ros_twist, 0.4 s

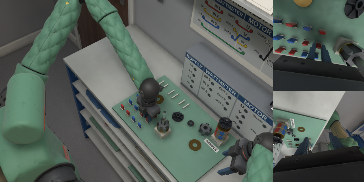R 618 -424 211, -27 37 -89, -81 -59 0, 68. L 558 -25 46, 0 0 -100, 10 -99 0, 18. Camera 94 -678 1246, 33 53 -78, 85 -53 0

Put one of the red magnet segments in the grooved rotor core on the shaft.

right_twist: {linear: {x: 0.001, y: 0.000, z: -0.001}, angular: {x: 0.00, y: 0.00, z: 0.00}}
right_gripper: {position: 0.068}
left_twist: {linear: {x: -0.001, y: -0.003, z: 0.072}, angular: {x: -0.01, y: -0.01, z: -0.04}}
left_gripper: {position: 0.016}
